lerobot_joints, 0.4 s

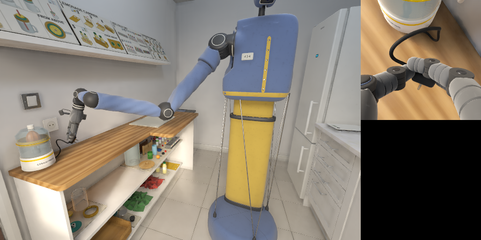R joints 30 27 34 69 49 -88 33, 707 -955 977, 20 -28 -94, -57 -81 11, 9, tips 0 -20 174, 15 -11 169, -15 34 180. Torso joints 911. Base. Camera 1275 28 1328, -87 -41 -26, -42 91 0
{"j1.pos": 30.4, "j2.pos": 27.1, "j3.pos": 34.0, "j4.pos": 69.0, "j5.pos": 49.4, "j6.pos": -87.8, "j7.pos": 32.6, "grip.pos": 6, "thumb_x.pos": 0.0, "thumb_y.pos": -20.2, "thumb_z.pos": 174.4, "index_x.pos": 15.2, "index_y.pos": -10.7, "index_z.pos": 168.8, "middle_x.pos": -15.2, "middle_y.pos": 34.1, "middle_z.pos": 179.6, "t1.pos": 911.3, "forward.pos": 0.0, "left.pos": 0.0, "turn_left.pos": 0.0}

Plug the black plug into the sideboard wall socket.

{"j1.pos": 26.5, "j2.pos": 20.6, "j3.pos": 41.9, "j4.pos": 80.2, "j5.pos": 37.3, "j6.pos": -76.3, "j7.pos": 21.6, "grip.pos": 0, "thumb_x.pos": 0.0, "thumb_y.pos": 5.6, "thumb_z.pos": 161.6, "index_x.pos": 15.2, "index_y.pos": -13.9, "index_z.pos": 167.0, "middle_x.pos": -15.2, "middle_y.pos": -0.9, "middle_z.pos": 167.9, "t1.pos": 911.4, "forward.pos": -0.1, "left.pos": -0.1, "turn_left.pos": 0.0}
